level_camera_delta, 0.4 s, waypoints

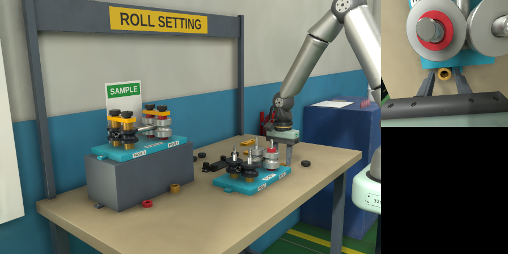R 329 390 1213, 0 100 0, -74 0 67, 41. Base. Camera 1272, -1 20 98, 100 3 0

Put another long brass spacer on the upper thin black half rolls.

R500506500 B500500500
